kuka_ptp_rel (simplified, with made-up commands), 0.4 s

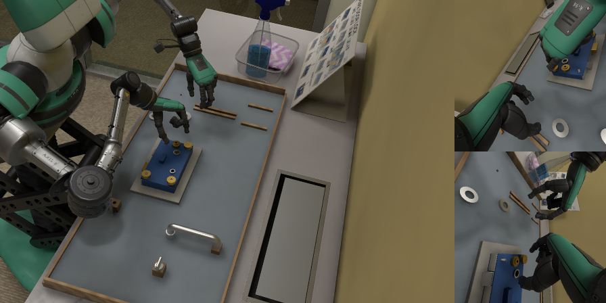R joints 90 22 -84 128 34 -90 34, 427 61 849, 41 -27 -87, 54 84 -1, 37, tips 15 12 125, 15 84 126, 6 43 75, -10 41 66, -21 39 60. L joints 47 89 -31 136 83 -56 13, 439 223 860, -1 -1 -100, -82 58 0, 48, tips 15 -16 125, 24 -78 125, 6 -78 125, -10 -40 66, -21 -39 60. Torso joints 146. Base. Camera 766 -883 1838, -13 68 -72, 96 27 8

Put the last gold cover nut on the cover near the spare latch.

R: PTP_REL {A1 -0.66, A2 -0.45, A3 -1.42, A4 -0.30, A5 -1.87, A6 0.17, A7 0.49}
R: GRIP(36.0)
R: SET_thumb({thumb_x -0.1, thumb_y -2.2, thumb_z 0.0})
R: SET_index({index_x 0.0, index_y 1.1, index_z -0.1})
R: SET_middle({middle_x 0.0, middle_y 0.1, middle_z 0.1})
R: SET_ring({ring_x 0.0, ring_y -1.2, ring_z -0.1})
L: PTP_REL {A1 -0.07, A2 0.24, A3 -0.05, A4 -0.06, A5 0.19, A6 0.28, A7 -0.17}
L: GRIP(47.3)
